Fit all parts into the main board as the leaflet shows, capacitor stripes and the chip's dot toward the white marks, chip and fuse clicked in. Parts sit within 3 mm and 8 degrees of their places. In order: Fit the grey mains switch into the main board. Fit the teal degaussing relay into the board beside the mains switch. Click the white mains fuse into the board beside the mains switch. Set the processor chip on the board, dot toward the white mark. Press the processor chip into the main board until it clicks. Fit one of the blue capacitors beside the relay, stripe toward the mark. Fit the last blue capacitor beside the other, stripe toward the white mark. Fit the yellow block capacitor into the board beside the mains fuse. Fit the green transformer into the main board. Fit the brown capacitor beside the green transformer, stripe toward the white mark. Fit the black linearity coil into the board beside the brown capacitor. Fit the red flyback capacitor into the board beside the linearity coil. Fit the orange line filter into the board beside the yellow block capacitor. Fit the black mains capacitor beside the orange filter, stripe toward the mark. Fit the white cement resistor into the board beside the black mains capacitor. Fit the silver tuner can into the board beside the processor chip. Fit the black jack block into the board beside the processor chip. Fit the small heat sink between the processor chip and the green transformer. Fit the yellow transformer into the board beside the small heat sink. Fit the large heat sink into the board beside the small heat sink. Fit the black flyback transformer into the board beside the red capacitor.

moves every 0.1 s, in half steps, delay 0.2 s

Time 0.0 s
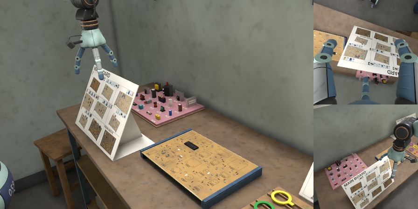C523 R439574509500600499469501595142t500418647i571541647m429541647e379480454

hold
R502492500
R502476500e500478500
R502460500500500498500e500456502
R505454503e501444502
R504470501e504450507
R496486499500500502500e505468505
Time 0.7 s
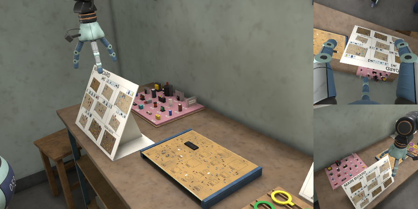C523 R439567509501600500469501595142t500418647i571541647m429541647e379476454

R494498499
R494506499
R496498499500500500500
hold
hold
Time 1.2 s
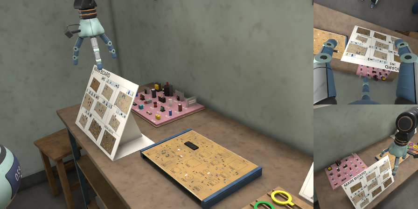C523 R439565509500600499469501595142t500418647i571541647m429541647e380469455

R502500500 B501501501
B502504503
B504510506
B506516509
R501502504 B509521512
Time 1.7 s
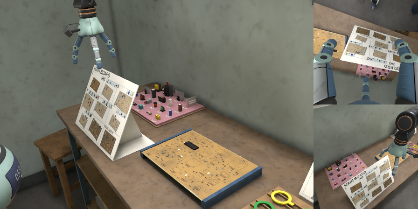C523 R439565511500600500468500595142t500418647i571541647m429541647e380469455

B510525515
B512528518
B513531520
B514534522
B514536522
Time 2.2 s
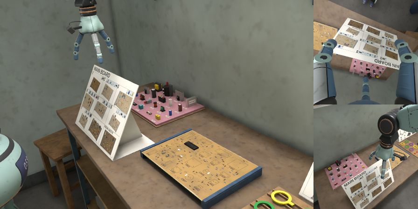C523 R435565529500600499463500593142t500418647i571541647m429541647e379469469

B514537523
B515536523
B514535522
B514534521
B513531519
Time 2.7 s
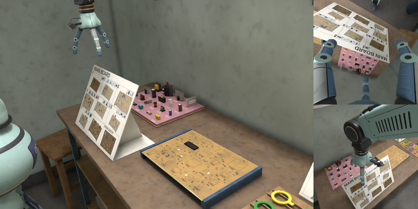C523 R427565557500600499455501589142t500418647i571541647m429541647e377469492

B511527517
B509523515
B508519512
B506514509
B504509505
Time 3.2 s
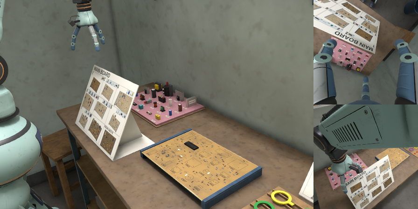C523 R420565578500600499449501586142t500418647i571541647m429541647e374469511

hold
hold
hold
hold
hold
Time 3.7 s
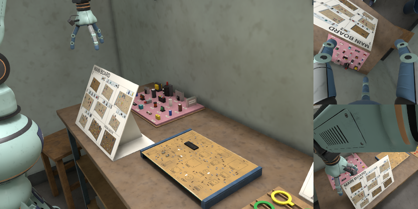C523 R419565582500600499448501586142t500418647i571541647m429541647e373469516

R521494502500510500500
R547486499500520500500
R575488497500532500500
R597492499500542500500
R607498500500546500500
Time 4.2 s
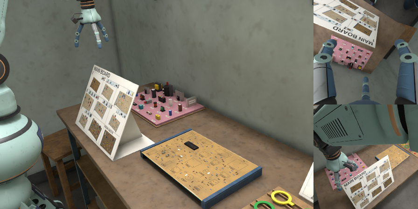C523 R425563582500600499457500590142t500418647i571541647m429541647e375470517

R609502501500546500500
R607512500501546498500
R603526500501544498500
R580542500501540498500
R557552502501534498500
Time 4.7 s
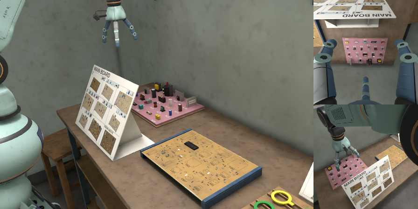C523 R454564582499600500499500600142t500418647i571541647m429541647e390479525

R530546502501524498500
R511534501501516498500
R503518499
hold
hold
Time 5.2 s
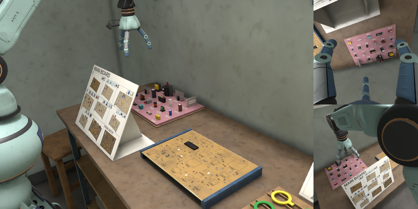C523 R465575583499600500524500597142t500418647i571541647m429541647e401488529

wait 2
Rt500512500i490494500m510494500
R500498500
R500494500t500511500i491495500m509495500
R500492500t500507499i491495499m509495499
R500492500t500506500i491495500m509495500
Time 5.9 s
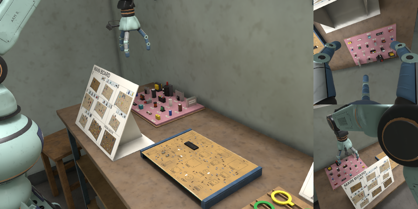C523 R465575582500600500524500597126t500429647i562535647m438535647e401488529

R500492500t500505500i491495500m509495500
R502490501t500506500i490494500m510494500
R502488501t500507500i490494500m510494500
R502488501t500508500i490494500m510494500
R503488504t500508500i490494500m510494500
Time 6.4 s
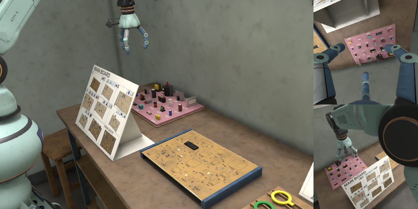C523 R465573583500600500524500597100t500438647i549528647m451528647e400487529

R504488504t500508500i490494500m510494500
R507488504t500508500i489494500m511494500
R509490504t500508500i489494500m511494500
R508492506t500511500i489494500m511494500
R508494506t500512500i490494500m510494500
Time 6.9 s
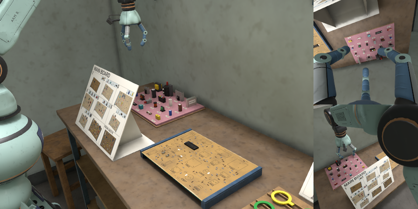C523 R467569584500600500524500597069t500451647i534519647m466520647e401488529

R510494507t500512500i495497500m505497500
R512496508t500512500i496498500m504498500
R512498508t500506499i498499499m502499499
R514498507t500506498i489494496m511494496
R513500506t500505500i499500500m501500500
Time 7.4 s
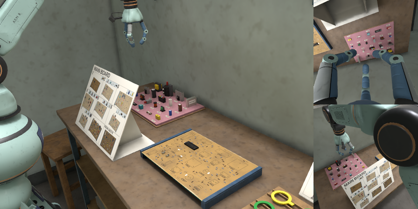C523 R469568585500600500524500597042t500468647i523514647m477514647e403490531

R512500508t500507498i492496497m508496497
R510502507t500515495i485491492m515491492
R510504507t500501501i504502501m496502501
R510502507
R508502506
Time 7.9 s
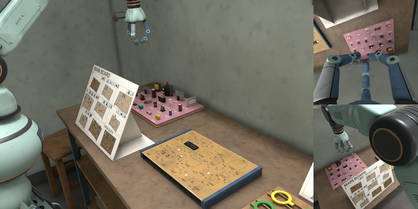C523 R473568587499600500524500597014t500481643i511506642m489506642e405494532

R512504508t500497501
R513504509
R515506510
R517508511
R519510512
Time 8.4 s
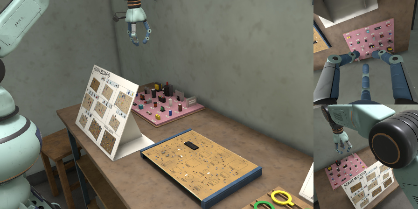C523 R473568588500600500524500597035t500474647i522513646m478513646e407497534

R519512512
R513510509
hold
hold
hold
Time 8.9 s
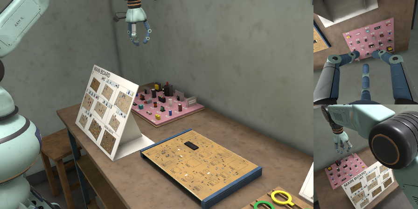C523 R473568588500600501524499597036t500474647i522513646m478513646e408497534

hold
R510512507
R504516504
R500518500
R491508496
R488500492
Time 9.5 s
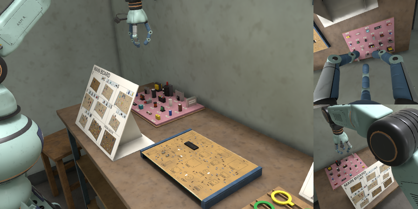C523 R474571589499600500524500597036t500474647i522513646m478513646e407496534

hold
hold
hold
R500524500
R499550502500498500500
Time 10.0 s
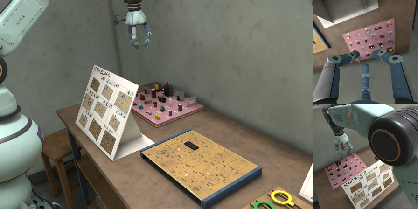C523 R473571588500600500524500597036t500474647i522513646m478513646e406495533

R504576511501494498500
R506592519502490496500
R505600525502488496500
R507600530503488495500
R509598536503488495500
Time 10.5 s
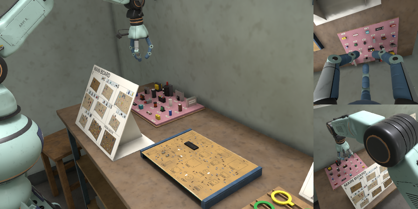C523 R473589590501600501518499598036t500474647i522513646m478513646e408499536

R508596538503486495500
R509596540503486495500
R509596540503488495500
R508598538502488496500
R508598533502488496500
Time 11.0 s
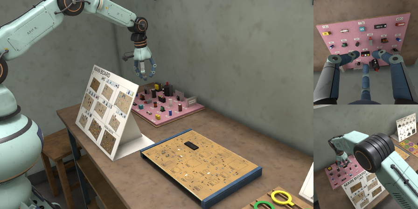C523 R475616600504600503506497600036t500474647i522513646m478513646e414515544

R507588521503490495500
R503578513503492495500
R502556505502494496500
R501536503
R502516501
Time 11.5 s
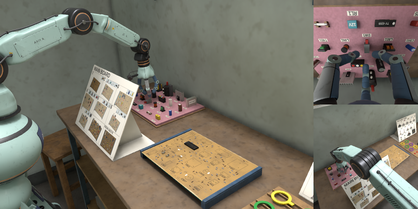C523 R477640606507600504496496600036t500474647i522513646m478513646e417534551

hold
hold
hold
hold
R497512501t500512500i490494500m510494500
R496524503
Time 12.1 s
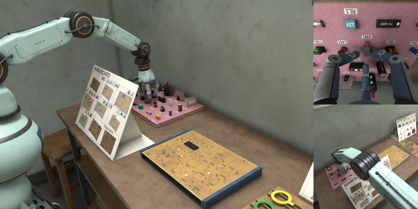C523 R477644606507600504496496600036t500474647i522513646m478513646e418537552

R496524503t500508500i490494500m510494500
R499516502t500504498i495497498m505497498
R500512500t500506497i493495496m507496496
Rt500508496i493494495m506496496
Rt500507497m505497497
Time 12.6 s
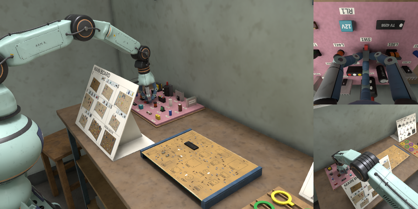C523 R476648607507600504496496600015t500484647i513509647m488507646e418540552

hold
hold
Ri495493496
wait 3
R501482498
R503462490
R513452464
R524452434
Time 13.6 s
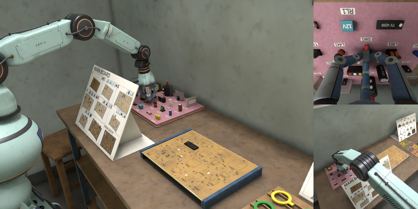C523 R477646607507600504496496600013t500485646i513509646m489506645e418540552

R532462413
R535478403i495492497m503497498
R534488401
R535492399
R533496398
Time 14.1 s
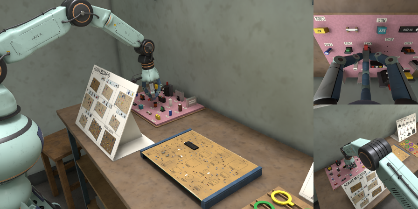C523 R484636586507600505496495600013t500485646i514508646m490506645e421525542

R531498397500498500500
R529500398
R529500398
R527500397
R525500396
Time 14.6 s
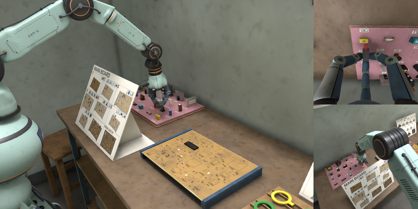C523 R493636558507600506495495600013t500485646i514508646m490506645e427518528

R523500395
R519500395
R514500397498498499500
R510500395m502498499
R506500394
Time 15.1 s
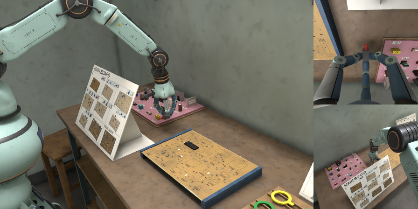C523 R499636530507600506495495600013t500485646i514508646m490506645e431514513

R499500394
R490500394
R480502398
R464504402
R451506410
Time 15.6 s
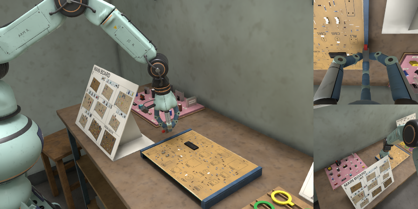C523 R498636501508600506494495600013t500485646i514508646m489506645e432511498

R443510431
R445516453500498500500
R465522476
R486526493
R498518499
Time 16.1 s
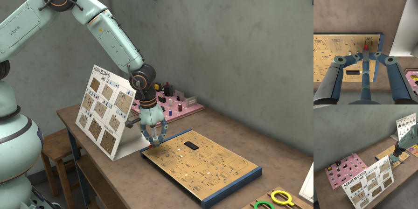C523 R485639482508599506493494600013t500485646i514508646m489506645e429505486

hold
hold
Ri495492496m501497499
hold
hold
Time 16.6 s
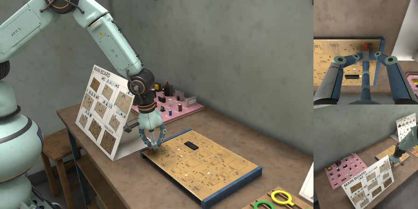C523 R484642482508600506493495600013t500485646i514508646m489506645e430507485

R497500505496502504500
R496500509494504508500
R498500508494504508500
R499500506495504506500
R498500504496502503500
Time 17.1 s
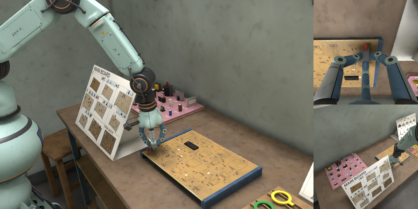C523 R484641483504600503495497600013t500485646i514508646m489506645e430507487

hold
R500500500
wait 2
R500504500
R500506500
R500508500
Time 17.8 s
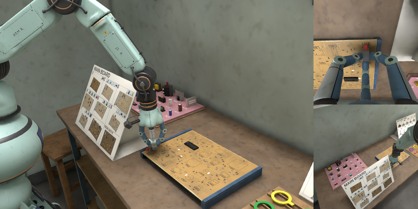C523 R484641484502600501496500600013t500485646i514508646m489506645e431508488

R500508500
R499508502
R499506502
R500506500
R500506500
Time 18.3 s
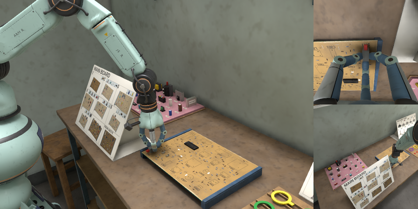C523 R484643484502600501496499600013t500485646i514508646m489506645e432509488

R500504500
hold
Rt500508496m501499499
hold
Rt500506497i496494497
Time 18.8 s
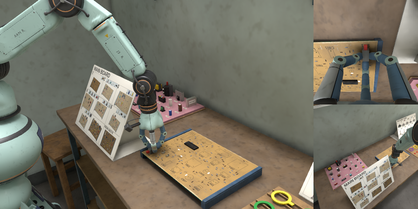C523 R484645484502600501496500600013t500485646i514508646m489506645e432510488

Rt500502499i499498499m500499500
Rt500499500i501500500m499500500
Rt500497500i503501500m497501500
Rt500495500i504502500m495503500
Rt500489500i509505500m490506501
Ri507504501m491506502
Rt500494501
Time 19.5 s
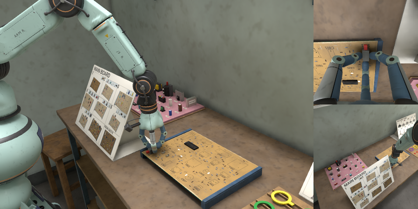C523 R484645484502600501496500600019t500482646i516509646m487507644e432510488

Rt500499500m496503501
hold
R500496500
R504480500500502500500
R514464503500508500500
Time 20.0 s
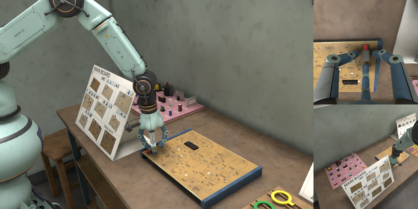C523 R484645484502600501496499600037t500473646i523513647m477513646e432510488

R546466516500520500500
R576478531502530501500
R584488551501534503500
R574494571502536501500
R550498588500538500500
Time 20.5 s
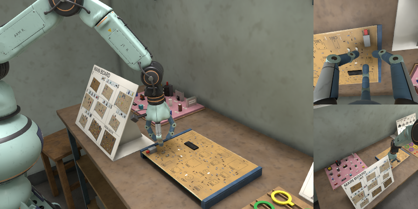C523 R493638487502600501510499599038t500473646i523513647m477513646e432511490

R527498598500538500500
R508498605503538499500
R491500607503538499500
R478500603502536501500
R469500601502536501500
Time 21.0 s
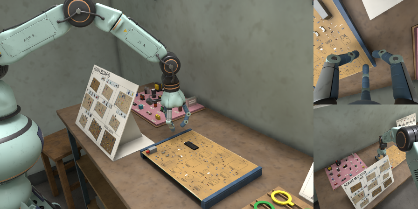C523 R505637511501600500544499590038t500473646i523513647m477513646e436520503

R463500600502538501500
R458500597502538501500
R454500596502538501500
R452500595502538501500
R451500594502538501500
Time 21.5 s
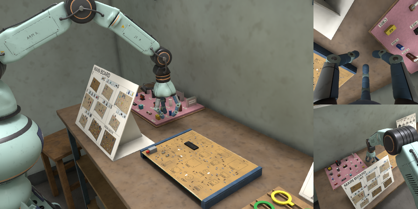C523 R496637539501600500573499569038t500473646i523513647m477513646e431519518

R447500592502538501500
R445500591500538500500
R444502590499536502500
R442504589501538503500
R444506586502536501500
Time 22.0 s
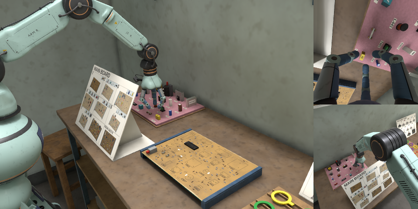C523 R482637564501600500592499538038t500473646i523513647m477513646e424517532

R447510579502532501500
R456514565502526501500
R474522538502518501500
R491526513502508501500
R499518502
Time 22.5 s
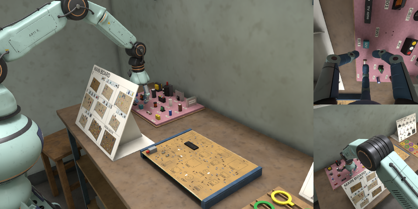C523 R467639586500600500600500508038t500473646i523513647m477513646e417519544

R500506500500500500500
hold
hold
hold
R502512501500502500500t500511500i489494500m510494500
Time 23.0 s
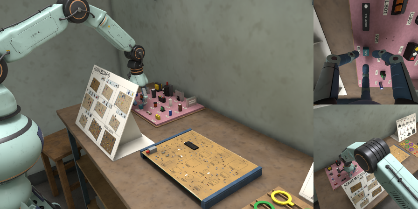C523 R466643588500600500600500504038t500473646i523513647m477513646e417522545

R500524500
R500524500499502502500t500511500m510494500
R500518500t500503499i495497498m505497498
Rt500505497i492495495m507496496
Rt500506497i491493495m507496496
